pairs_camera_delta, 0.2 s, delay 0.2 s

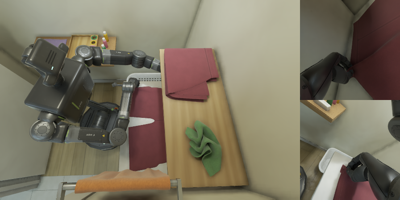R -139 -100 1092, -3 38 92, 14 -91 38, 0, tips 19 50 120, 22 59 126, 4 51 123, -13 51 122, -28 52 109. L 287 -11 1067, 20 37 91, -54 -73 42, 1, tips 16 -46 120, 20 -62 125, 4 -62 125, -12 -58 122, -28 -60 109. Base. Camera 987, 3 -39 -92

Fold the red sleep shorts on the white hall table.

R: position x=+1 y=-8 z=-4 rotation rx=+2.4 ry=+0.6 rz=-0.2 thumb thumb_x=+1 thumb_y=+25 thumb_z=-16 index index_x=-2 index_y=-22 index_z=-10 middle middle_x=+0 middle_y=-5 middle_z=-2 ring ring_x=+0 ring_y=+1 ring_z=+0 little little_x=+0 little_y=+0 little_z=+0 | L: position x=+2 y=-7 z=+0 rotation rx=+3.7 ry=+1.9 rz=+0.8 grip=-1 thumb thumb_x=+4 thumb_y=-24 thumb_z=-13 index index_x=-1 index_y=+19 index_z=-7 middle middle_x=+0 middle_y=+10 middle_z=-4 ring ring_x=+0 ring_y=+0 ring_z=+0 little little_x=+0 little_y=+0 little_z=+0 | base forward=+0 left=+0 turn_left=+0.0
